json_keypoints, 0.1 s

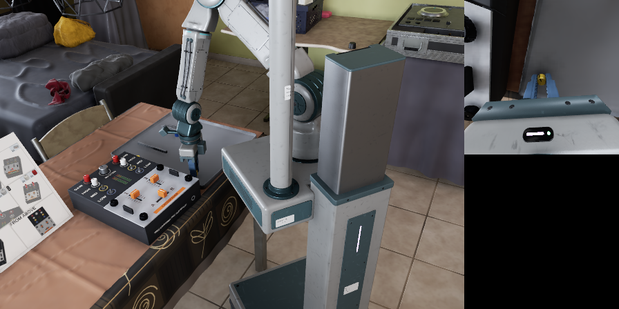R 301 274 32, 0 1 -100, 85 -53 0, 16. Base. Camera -800 528 842, 78 -28 -56, -37 -93 -6
{"arm": {"points": [301.1, 273.7, 152.2, 286.0, 284.0, 32.2, 316.9, 264.7, 32.2]}, "base": [0.0, 0.0, 0.000]}

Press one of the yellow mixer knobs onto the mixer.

{"arm": {"points": [303.1, 284.2, 183.0, 295.0, 290.6, 63.0, 311.9, 279.0, 63.0]}, "base": [0.0, 0.1, 0.000]}
